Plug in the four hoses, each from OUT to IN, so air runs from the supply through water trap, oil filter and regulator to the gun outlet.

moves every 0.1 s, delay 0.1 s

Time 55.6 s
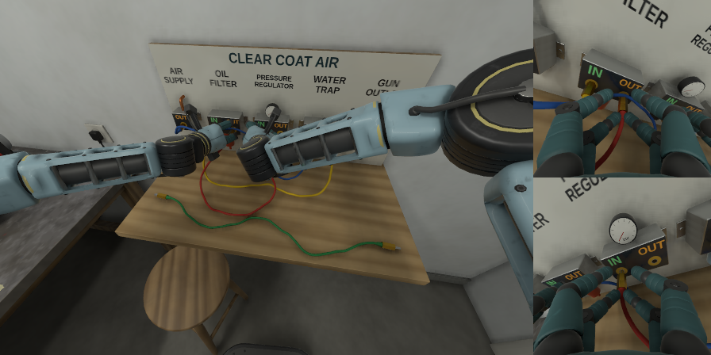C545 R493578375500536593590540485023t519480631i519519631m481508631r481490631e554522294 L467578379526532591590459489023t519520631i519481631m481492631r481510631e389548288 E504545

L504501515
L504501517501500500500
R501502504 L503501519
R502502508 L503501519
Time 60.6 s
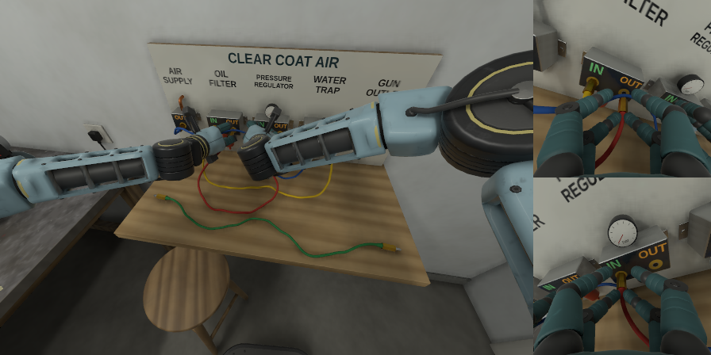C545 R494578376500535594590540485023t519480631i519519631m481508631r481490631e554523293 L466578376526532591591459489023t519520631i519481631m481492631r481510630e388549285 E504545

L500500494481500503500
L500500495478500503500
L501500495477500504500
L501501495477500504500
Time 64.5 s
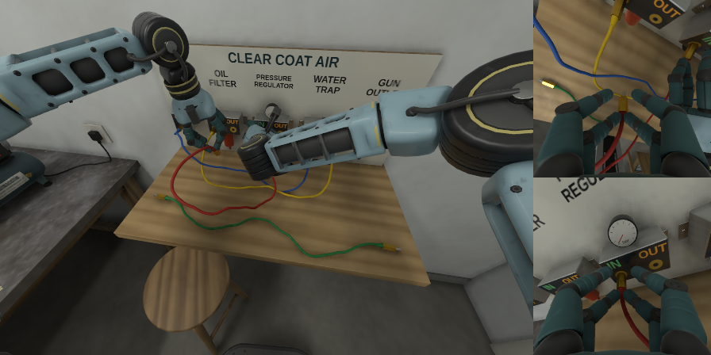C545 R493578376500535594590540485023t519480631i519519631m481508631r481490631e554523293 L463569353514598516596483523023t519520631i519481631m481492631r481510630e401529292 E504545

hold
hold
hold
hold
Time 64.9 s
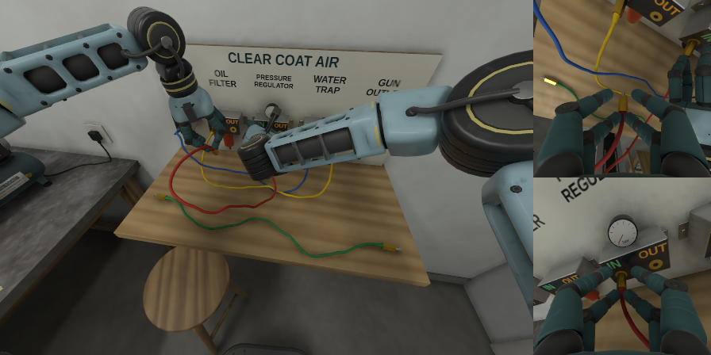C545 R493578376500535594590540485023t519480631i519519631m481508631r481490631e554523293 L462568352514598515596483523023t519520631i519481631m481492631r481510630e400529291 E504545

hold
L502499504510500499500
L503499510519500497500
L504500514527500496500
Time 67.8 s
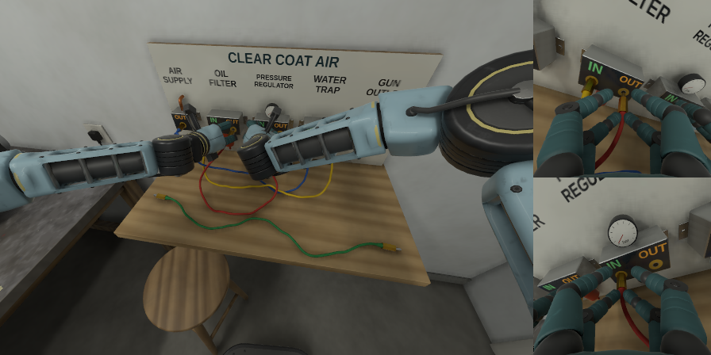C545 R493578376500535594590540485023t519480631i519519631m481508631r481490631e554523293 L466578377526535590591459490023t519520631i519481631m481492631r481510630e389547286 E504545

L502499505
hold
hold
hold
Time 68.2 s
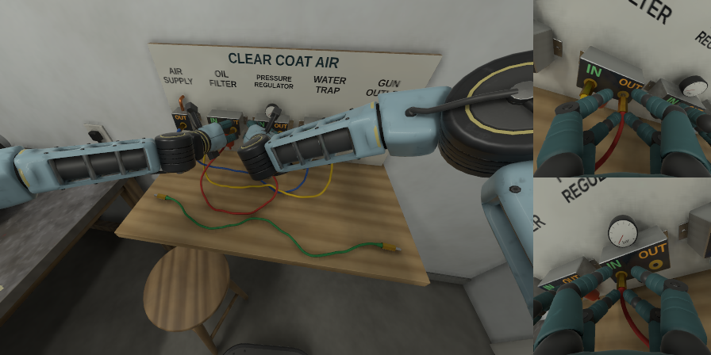C545 R494578376500535594590540485023t519480631i519519631m481508631r481490631e554523293 L467578379526535590591459490023t519520631i519481631m481492631r481510630e390546287 E504545

R501500500 L502500506
R501500502 L502500510
L503501512
L503501514
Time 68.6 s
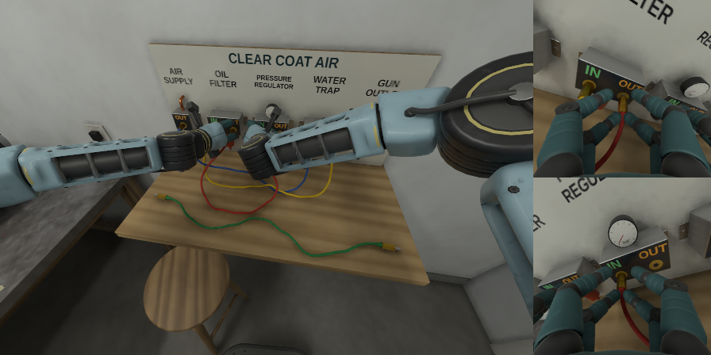C545 R494578377500535594590540485023t519480631i519519631m481508631r481490631e554523294 L467578381527536590591459490023t519520631i519481631m481492631r481510630e390546289 E504545

L503501516
L503501517
hold
L503502513
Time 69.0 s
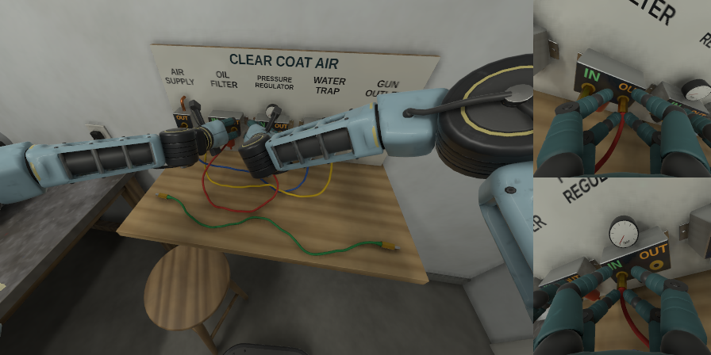C545 R494578378500535594590540485023t519480631i519519631m481508631r481490631e554524295 L468578383527536589591459489023t519520631i519481631m481492631r481510630e392546291 E504545

hold
L503502512
L502501508
L501501504
R501501500 L501501499
R501500498 L500500496
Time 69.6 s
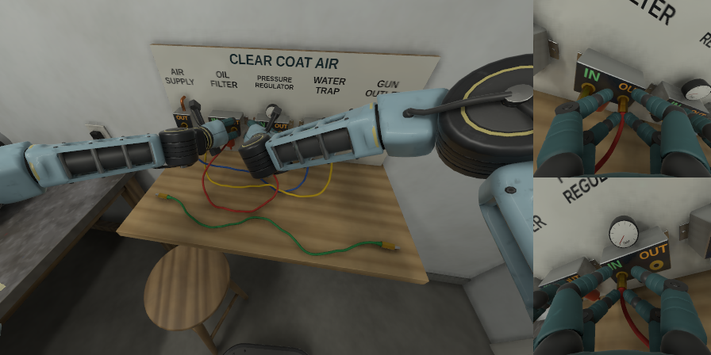C545 R494578378500535594590540485023t519480631i519519631m481508631r481490631e554524295 L468578383527536589591459489023t519520631i519481631m481492631r481510630e392546291 E504545

R501500497 L501500496
hold
hold
hold
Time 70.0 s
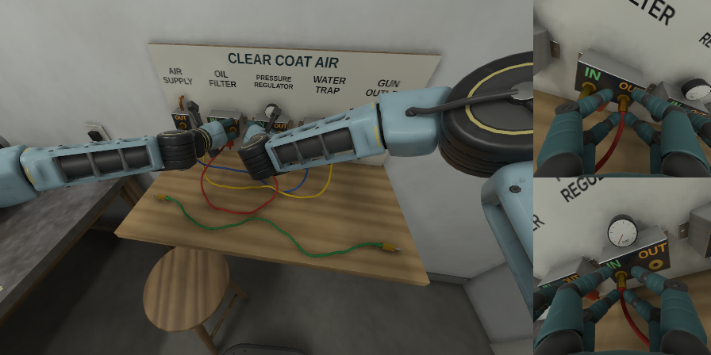C545 R493578376500536593590541485023t519480631i519519631m481508631r481490631e554523293 L467578381526535590591459490023t519520631i519481631m481492631r481510630e391546288 E504545

hold
Rt500498500i500503500m500461468r500539469 Lt500503500i500497501m500538469r500463472
Rt500493500i500507500m500496494r500503495 Lt500507500i500493501m500504494r500500497
Rt500494500m500526498r500476499 L501500497i500493500m500473499r500524500
Rm500529498r500473499 Lm500470499r500527500
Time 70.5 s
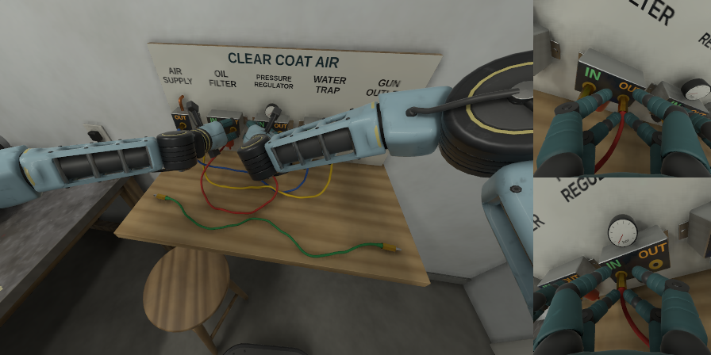C545 R493578376500535593590540485029t519477631i519522631m481509631r481490631e554523293 L467578380526535590591459490028t519523631i519478631m481491631r481510630e390546288 E504545

Rm500524500r500478500 Lm500476501r500521501
Rm500504501r500491500 L502499498m500496501r500508501
Rm500495501 Lm500505501r500504500
R498499498m500493501 L503500498500500501500m500507501
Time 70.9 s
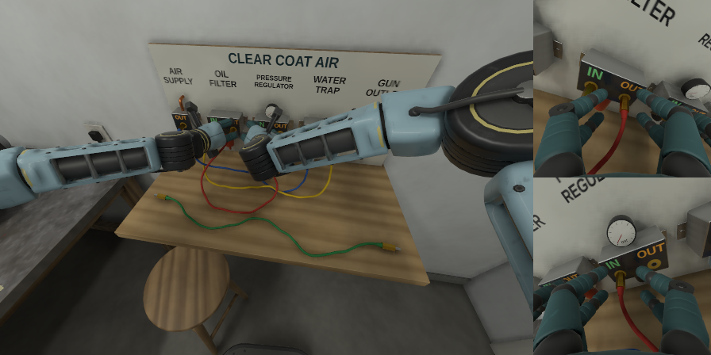C545 R494578376499535594590541485036t519474631i519526631m481534630r481472630e555523293 L466578380527535590590458489037t519527631i519473631m481466630r481529631e390547288 E504545

R498498496 L503498496r500502500
R499492488r500496501 L501493489
R501486479r500497501 L499488482m500501500r500502500
R508482466e511479488 L494483471r500501500e487493484
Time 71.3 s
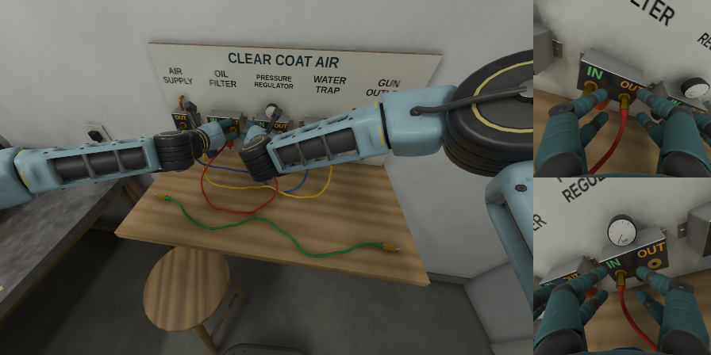C545 R494578374499535593590541486037t519474631i519526631m481527631r481471631e555522293 L466578379527535589590459489037t519527631i519473631m481473631r481529631e389546287 E504545

R517482456499502500500e517475485 L487482464500498501500e483493478
R524485455494509500500r500502500 L483484464496493503500r500498500
R528489458489517499500r500504500 L482488468491487505500r500497500
R532494463484524498500 L481493473486481506500
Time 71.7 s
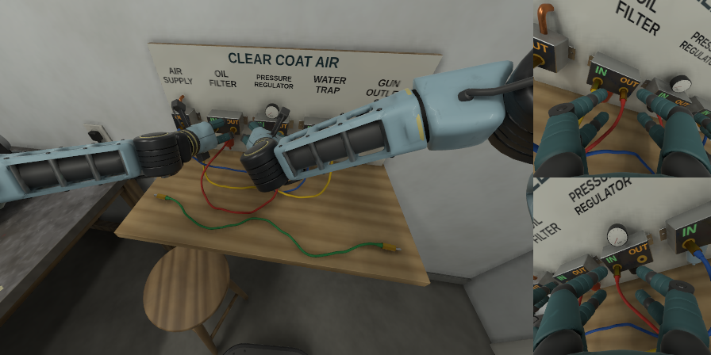C545 R498572362501537593590541483037t519474631i519526631m481527631r481470631e560514288 L462573369525536590591459491037t519527631i519473631m481473631r481530631e384544280 E504545

R536498464482527498500 L480497475484478507500
R541501462483529499500 L478501476484476507500
R545503460484530499500 L476503476485475507500
R550506459486531499500e509495495 L473506477487474506500
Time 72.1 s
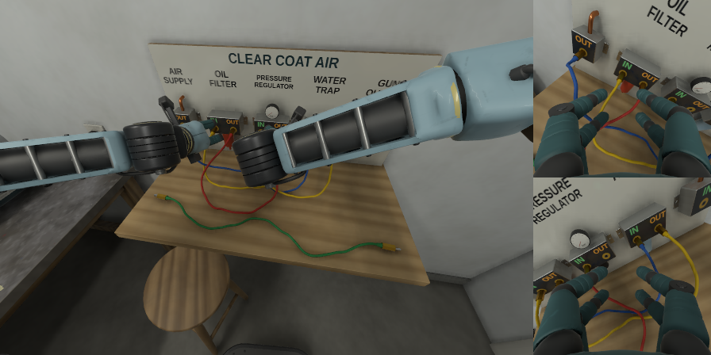C545 R510572350527553581581533451037t519474631i519526631m481527631r481473631e562510285 L455572361501552586592467519037t519527631i519473631m481473631r481527631e385540281 E504545

R554509459488531498500 L472509478489473506500
R557513459490532496500 L470512479492472507500e514491512
R557516459491532495500 L471515480494471508500
R557518460493533493500 L471518482496471510500
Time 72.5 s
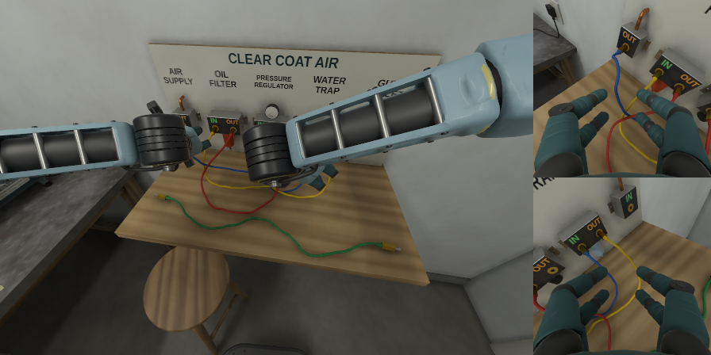C545 R527575336552562558559523423037t519474631i519526631m481527631r481473631e566509284 L445575353473561574584477550037t519527631i519473631m481473631r481527631e389537284 E504545

R556521461493533491500 L472521484498471511500
R553523464494532489500e499505504 L474524486499472512500e523498520
R549525466494531488500e492504505 L477526487500473513500e528493521
R543526469495530486500e488509509 L480527489500474515500e535489523
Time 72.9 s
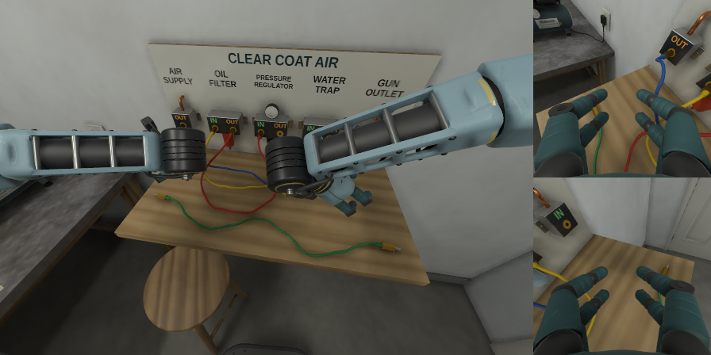C545 R546582322574560530528513405037t519474631i519526631m481527631r481473631e569511285 L434582348444559558565487575037t519527631i519473631m481473631r481527631e394536290 E504545

R538527471494530485500e489519516 L483527490501475516500e540493525
R532529475493530484500e488528521 L486529493501475517500e545499526
R525531479493528485500 L490530495500477516500e547503525
R517530483494521488500 L494528496500482513500e540507520
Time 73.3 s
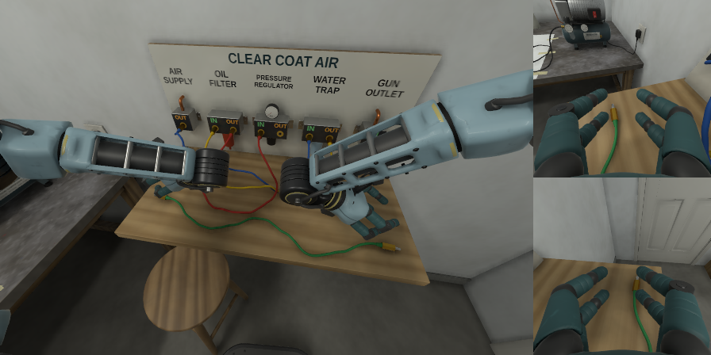C545 R560591312588548498495504400037t519474631i519526631m481527631r481473631e566516289 L427591344420546538541496591037t519527631i519473631m481473631r481527631e406534298 E504545

R509526486496514492500 L497523496500488508500e528510514
R504516490498507495500 L498514497
L499507497
hold
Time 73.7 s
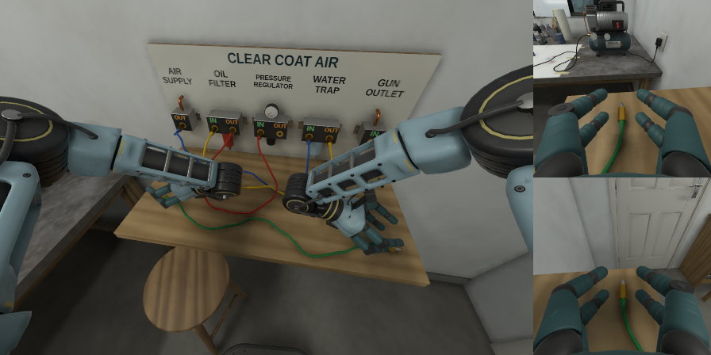C545 R564600306590536477475500403037t519474631i519526631m481527631r481473631e562525294 L425600343410536523525501597037t519527631i519473631m481473631r481527631e417536303 E504545

L500500499500500500500
hold
hold
R501500499
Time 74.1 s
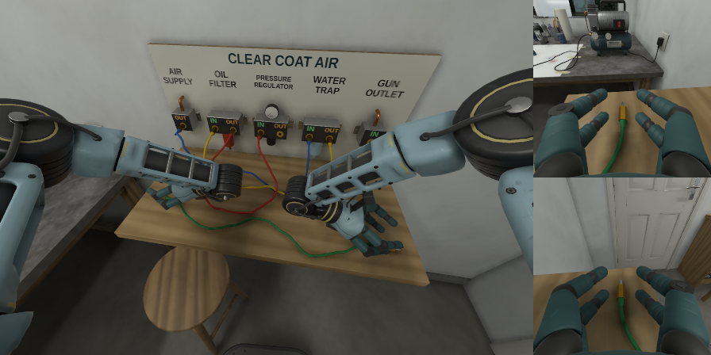C545 R565600306591535476475500403037t519474631i519526631m481527631r481473631e562526294 L425600343410536523525501597037t519527631i519473631m481473631r481527631e418537303 E504545

R501501499t500505500i500495500m500496500r500506500 L501500499t500495500i500505500m500505500r500495500
R501505500500500501500 L501505499
R500510500t500505500i500495500m500496500r500506500 L501510499t500495500m500506500r500495500
R500514500500499501500t500505500i500495500m500496500r500506500 L500513500501501500500t500495500i500505500m500506500r500495500
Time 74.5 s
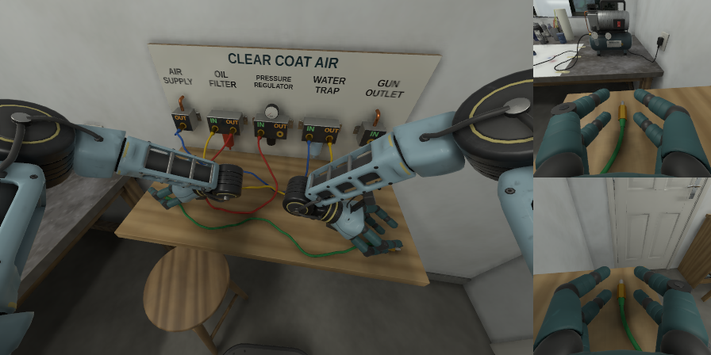C545 R565601307590536476475500403029t519478631i519523631m481524631r481478631e562526294 L425601343410536523525501597029t519522631i519477631m481477631r481523631e418537303 E504545

R500515500t500505500i500495500m500496501r500506500 L500513500t500495500m500506500r500495500
R500512500t500505500i500495500m500496501r500506500 L500512500t500494500i500504500m500506500r500495500
R500510500t500505500i500495500m500495500r500506500 L501509499t500494500i500504500m500506500r500495500
R500507500t500505500i500495500m500494500r500506500 L501506499t500494500i500504500m500506500r500495500
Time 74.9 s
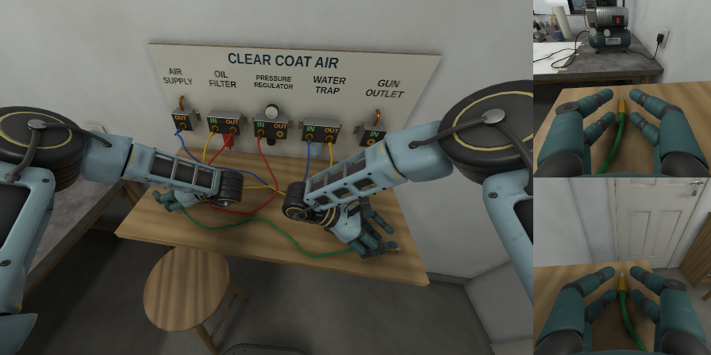C545 R565606307590536477475500403017t519484631i519517631m481519631r481484631e561529296 L425606343410536524526500597018t519516631i519481631m481484631r481518631e419540304 E504545

R501505499t500505500i500495500m500494500r500506500 L500504499t500494500i500504500m500506500r500495500
Rt500505500i500495500m500495500r500506500 L500503499t500494500i500504500m500506500r500495500
Rt500505500i500495500m500494500r500506500 Lt500494500i500504500m500506500r500495500
R500501499t500505500i500495500m500494500r500506500 Lt500495500i500504500m500506500r500495500
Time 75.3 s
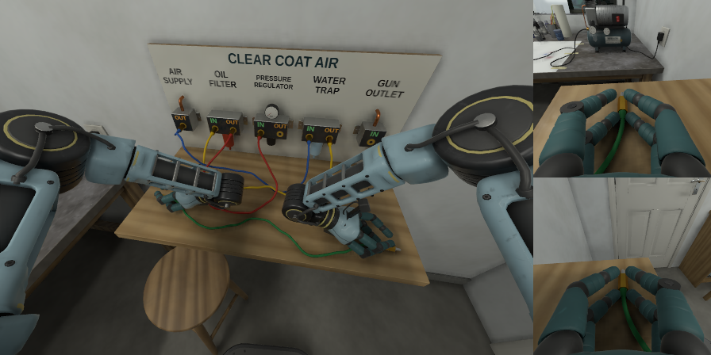C545 R565607307590536477475500403005t519490631i519511631m481513631r481490632e561531296 L425607343410536524526500597006t519508631i519486631m481490632r481512631e419541305 E504545

Rt500505500i500495500m500499500r500502499 Li500504500m500501499r500500499
Rt500505500i500495500 Lt500494500i500504501r500500499
Rt500505500i500494500 Li500504501
Rt500506499i500493499m500499499 Li500505500
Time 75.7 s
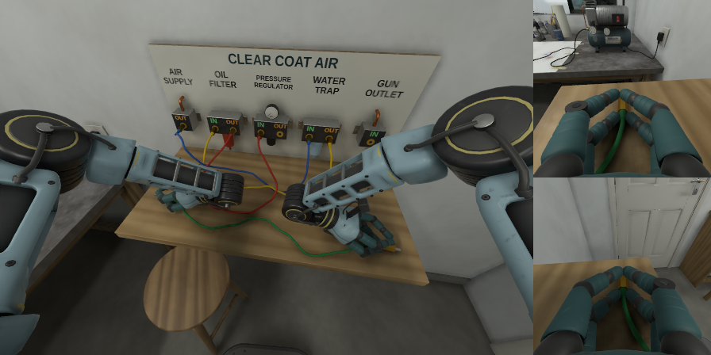C545 R565607307590536477475500403000t519495632i519508632m481513632r481491632e560531297 L425607343410536524526500597000t518503632i519489632m481490632r481513631e419541305 E504545

Rt500503499i500496498m500496499r500504499 Li500507499
R500501499t500512494i500481490m500482492r500518492 Li500509499
Rt500524484i500464473m500464477r500535476 Lt500494497i500508497m500505498r500496499
Rt500535471i500452452m500452456r500547454 Li500508496m500506498r500495499
Rt500536469i500451447m500451451r500548449
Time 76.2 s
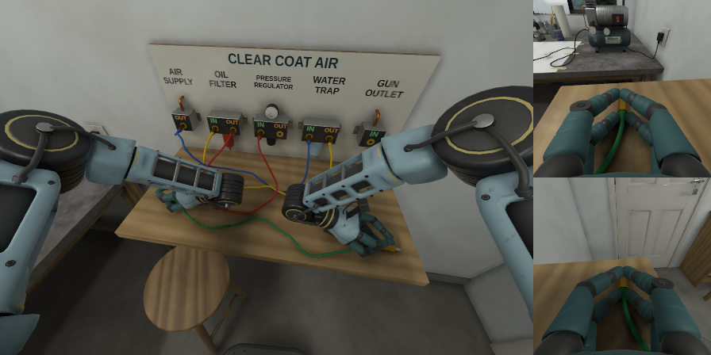C545 R565607307590536477475500403000t519497631i519507632m481511631r481492631e561531297 L425607343410535524526500597000t518503633i519491633m481490631r481512631e419541305 E504545

Lt500488494i500518491m500516493r500486494
Rt500534470i500451446 Lt500475483i500537473m500535476r500467478
Lt500465469i500548451m500547455r500455457
Lt500464467i500549447m500547451r500454453
Lt500465469i500549448r500454454
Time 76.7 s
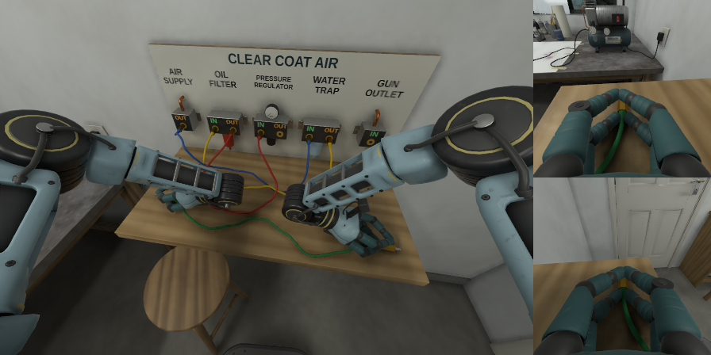C545 R565607307590536477475500403000t519498630i519507632m481511631r481493631e561531297 L425607343410536524526500597000t518500631i519491632m481491631r481510630e419541305 E504545

Lt500466470m500547452
hold
R501499502 L500497499
R502492509500498501500 L501487500
R504483518500493503500 L501473500499504498500
R506472526501485506500 L503458501498511495500
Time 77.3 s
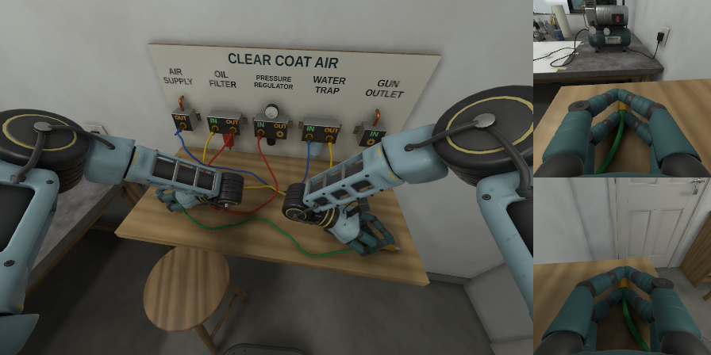C545 R565607308590536477476500403000t519498630i519507632m481511631r481493631e561530296 L425606343410536524526500597000t518500630i519491632m481492631r481510630e419541304 E504545

R507466531501478510500 L506448501497519491500
R508462534501473511500 L511444503496524490500
R508463536500471511500 L519444505495527490500
R508464536499470510500 L529448508494528491500
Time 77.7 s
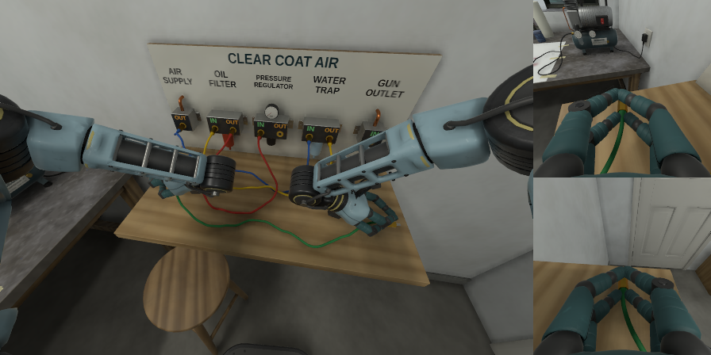C545 R567597319589545497497499400000t519498630i519507632m481511631r481493631e566520291 L427591344419544538543500590000t518500630i519491632m481492631r481510630e410529297 E504545

R508466535498470509500 L539453510494529493500
R507468532498469507500e535481472 L549459511494530495500
R506470528498468505500e542493474 L558465511496530496500
R504474524499468503500e548504476 L565472511498530498500e517485500
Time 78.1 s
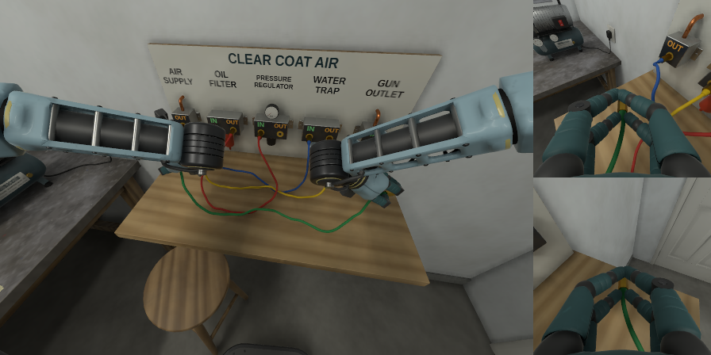C545 R569585332579555526532499405000t519498630i519507632m481511631r481493631e577511282 L439575348440555559570501571000t518500630i519491632m481492631r481510630e405520290 E504545

R504478521500468501500e551514478 L570480511500529499500e524488506
R503482519501468500500e550521478 L572487511502528501500e530491510
R503486516503469498500e549526478 L573493512504527501500e532496513
R502491514505469497500e547532477 L573500512506527501500e534500514
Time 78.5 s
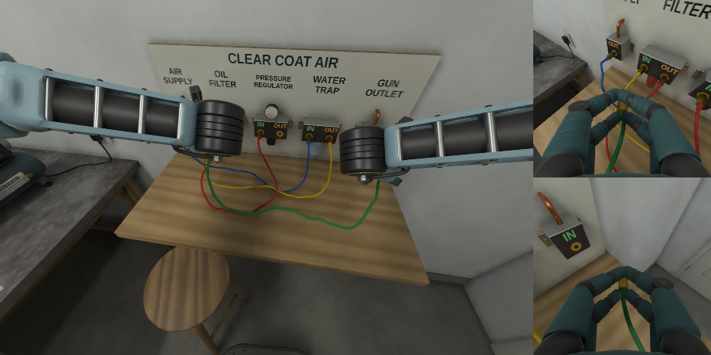C545 R570577341563558552565499424000t519499630i519507632m481511631r481493631e593513274 L462567353464556574590501543000t518500630i519491632m481492631r481510630e411516291 E504545

R502495512507469496500e545537475 L572505514507527501500
R501499513508469496500e543543473 L569512516509527501500
R502502515509470496500e540546470 L563517518510527500500
R503506519511470496500e535550469 L553522521511526499500
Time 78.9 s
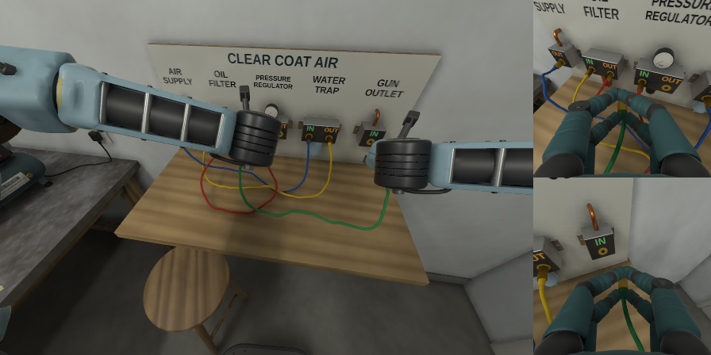C545 R570575346541552575588500452000t519499630i519507632m481511631r481493631e609525265 L487567358487550586599501514000t518500630i519491632m481492631r481510630e423516296 E504545

R503508521511473497500e527546472 L540525521510523498500
R504509522508481498500e515533484 L525524520507516498500
R503508520 L513520516
R501505514502496500500 L504513510
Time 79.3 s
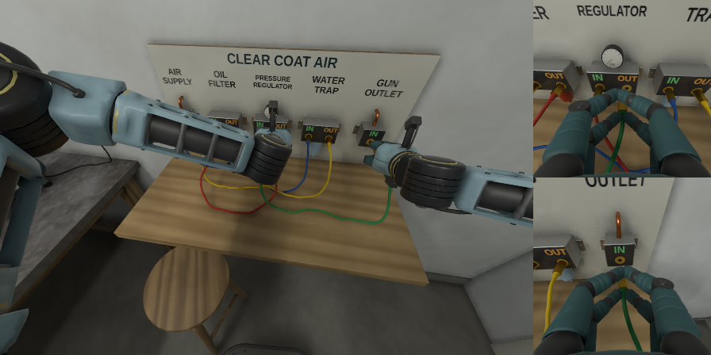C545 R570577354517541590598500481000t519499630i519507632m481511631r481493631e618540256 L503574366511540591599500488000t518500630i519491632m481492631r481510630e428522300 E504545

L501507504
hold
hold
hold
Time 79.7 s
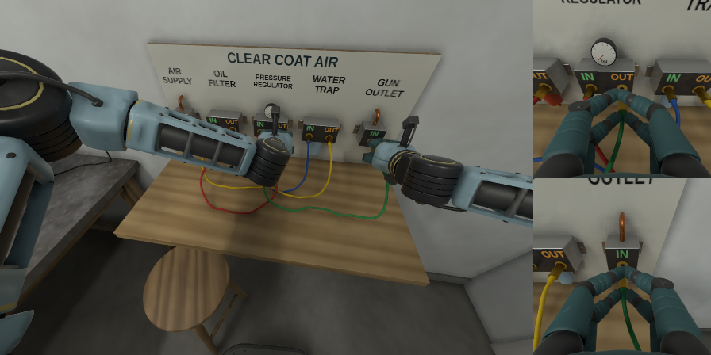C545 R571578358514539591599500485000t519499630i519507632m481511631r481493631e618541257 L505578368514539591599500485000t518500630i519491632m481492631r481510630e429524301 E504545

R499500499
hold
L498500499
R498499499 L497500499
R497499499 L496500499
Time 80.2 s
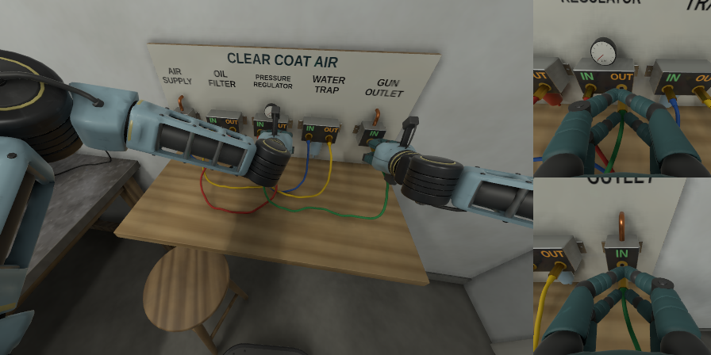C545 R571578358514539591599500485000t519499630i519507632m481511631r481493631e618541257 L505578368514539591599500485000t518500630i519491632m481492631r481510630e429524302 E504545

hold
hold
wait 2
Lt500482486i500535473
Lt500511499i500500496
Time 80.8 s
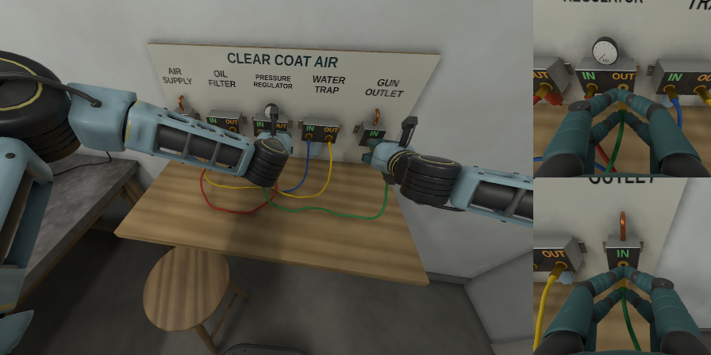C545 R571578358514539591599500485000t519499630i519507632m481511631r481493631e618541257 L504578368514539591599500485000t518500630i519491632m481492631r481510630e429524302 E504545

Lt500519501i500489499
hold
hold
Lt500504500
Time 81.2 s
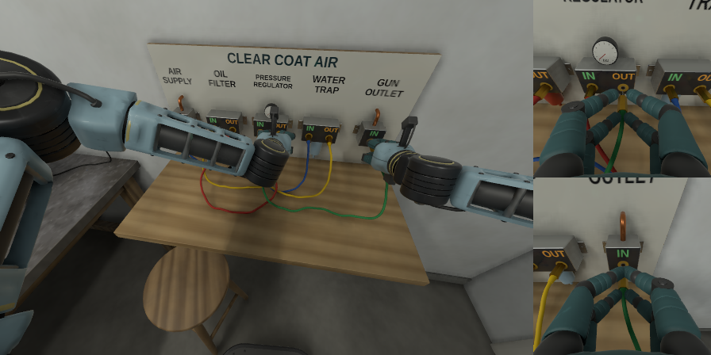C545 R571578358514539591599500485000t519499630i519507632m481511631r481493631e618541257 L504578368514539591599500485014t518516631i519485630m481492631r481510630e429524302 E504545

hold
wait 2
Rt500522483i500460465
Rt500493499i500491492
Rt500482501i500510499
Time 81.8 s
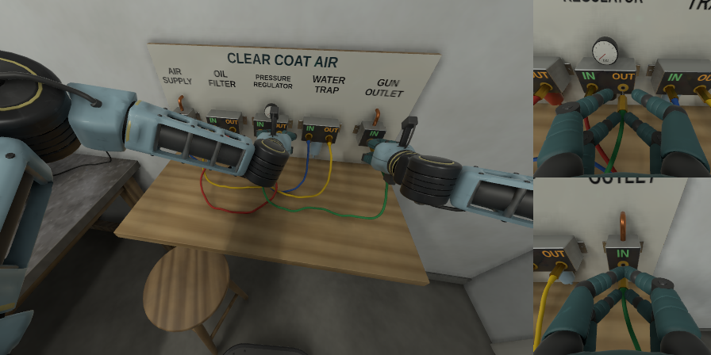C545 R571578358514539591599500485000t519498630i519507632m481511631r481493631e618541257 L504578368514539591599500485023t518520631i519481631m481492631r481510630e429524302 E504545

hold
Ri500514502
hold
hold
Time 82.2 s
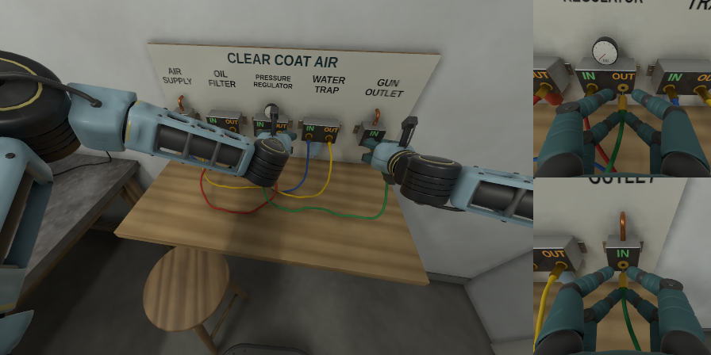C545 R571578358514539591599500485018t519481631i519515631m481511631r481493631e618541257 L504578368514539591599500485023t518520631i519481631m481492631r481510630e429524302 E504545

hold
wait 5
R500498500 L500500501
R500498502 L500500503
R500498503 L501500504499500500500
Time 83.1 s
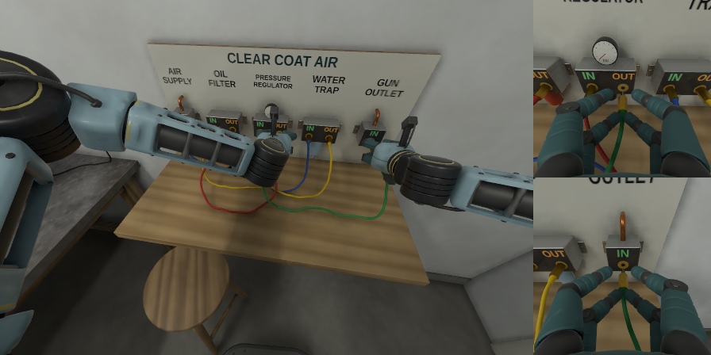C545 R571578358514539591599500485023t519480631i519519631m481511631r481493631e618541257 L504578369514539591599500485023t518520631i519481631m481492631r481510630e429524302 E504545

R500498504 L501500505
R500498505 L501499506
R500499506 L500499506
R500499507 L500499506
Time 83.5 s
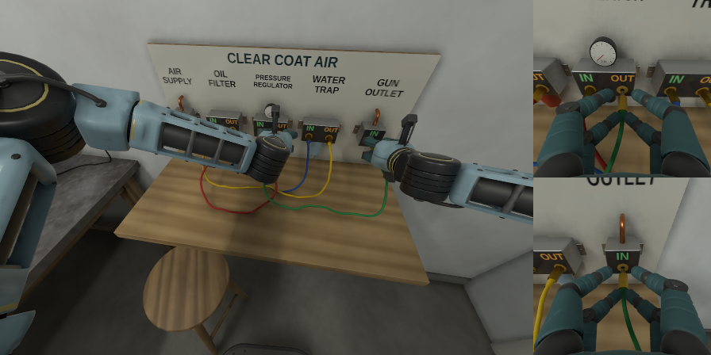C545 R571578360514539591599500485023t519480631i519519631m481511631r481493631e618540258 L505578371514540591599500485023t518520631i519481631m481492631r481510630e430525302 E504545

R500499506 L499499506
R500499504 L499499504
hold
hold
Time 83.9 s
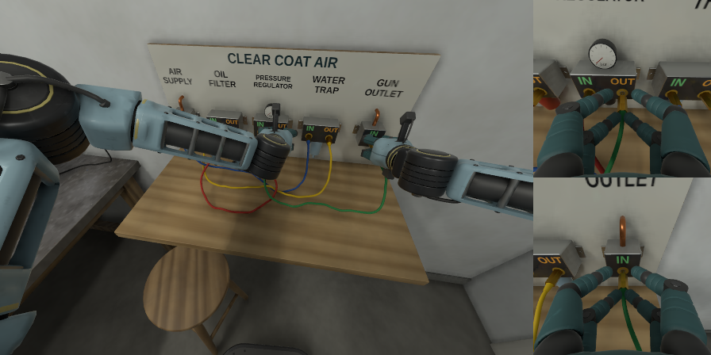C545 R571577362514539591599500485023t519480631i519519631m481511631r481493631e617540260 L505578373514540591599500485023t518520631i519481631m481492631r481510630e430526303 E504545

L500501508
L501501512
L501501516
L501501516
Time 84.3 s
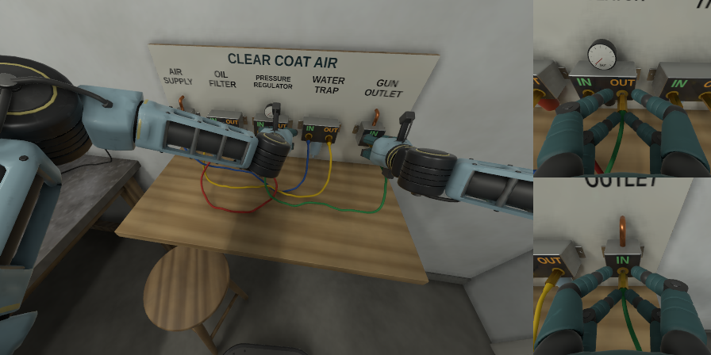C545 R572577362514540591599500485023t519480631i519519631m481511631r481493631e617540260 L506578374514540591599500485023t518520631i519481631m481492631r481510630e431526304 E504545

L501501518
L501501519
R501502508 L501503516
R502503512 L501503516
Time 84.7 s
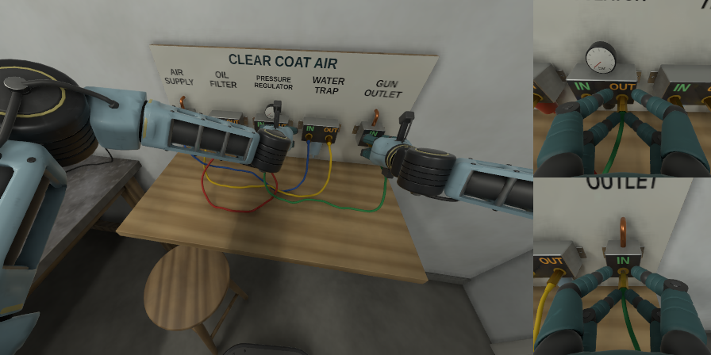C545 R572577363514539591599500485023t519480631i519519631m481511631r481493631e617540262 L506578377514541590599500485023t518520631i519481631m481492630r481510630e432527305 E504545

R502504517
R503505519 L501503515
R503505520 L500503511
R503504519 L500503507
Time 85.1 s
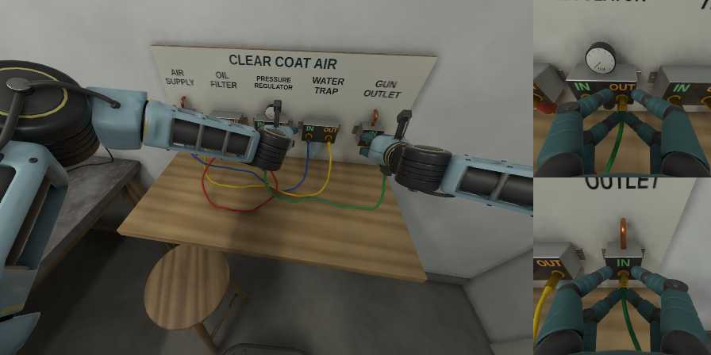C544 R572577366514540591599500485023t519480631i519519631m481511631r481493631e617540265 L506578378514541590599500485023t518520631i519481631m481492630r481510630e432527306 E504545

L500503506
R503503514 L500502505
hold
hold
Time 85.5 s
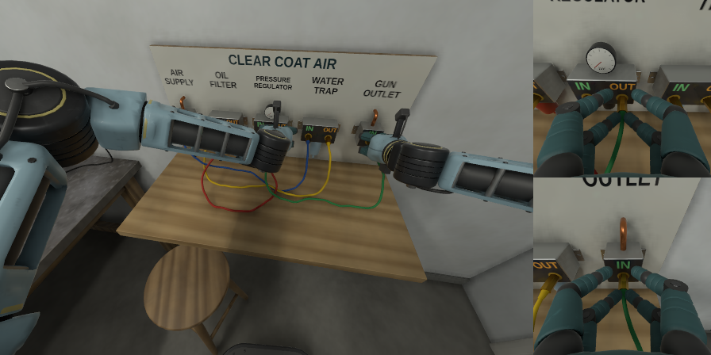C544 R572578367514541590599500485023t519480631i519519631m481511631r481493631e616540265 L506578378514540591599500485023t518520631i519481631m481492630r481510630e432527306 E504545

R502502509 L500502505
R501501504 L500502504
R500501499 L499502501
R499500495 L499501498
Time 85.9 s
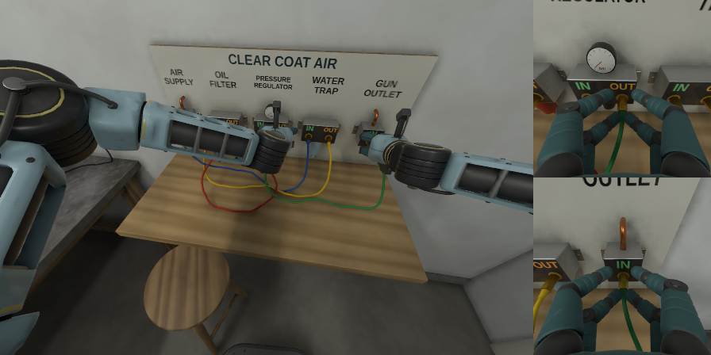C545 R572578366514540590599500485023t519480631i519519631m481511631r481493631e616540264 L506578377514540591599500485023t518520631i519481631m481492630r481510630e431527305 E504545

R499500495 L499501498
hold
L498500498
hold
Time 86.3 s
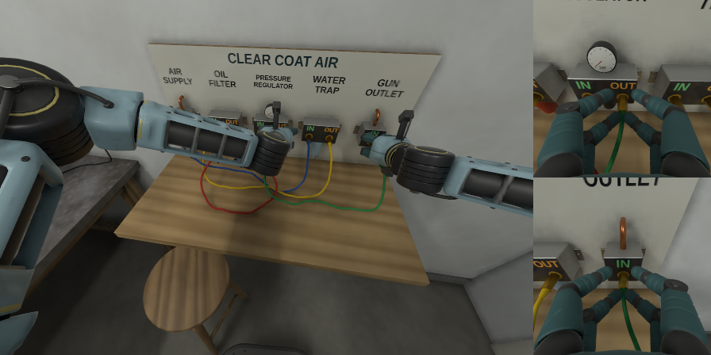C545 R572578364514539591599500485023t519480631i519519631m481511631r481493631e617540260 L506578375514540591599500485023t518520631i519481631m481492630r481510630e430526303 E504545

hold
Rt500498500i500503500m500462470r500537468 L499500498t500503500i500496500m500536471r500465473
Rt500486500i500515500m500498495r500502494 Lt500515500i500484500m500500495r500503497
Rt500478500i500523500m500542497r500454497 Lt500523500i500477500m500454497r500544498
R498499495t500481500m500548495r500447494 L499500497t500518500m500448495r500550496
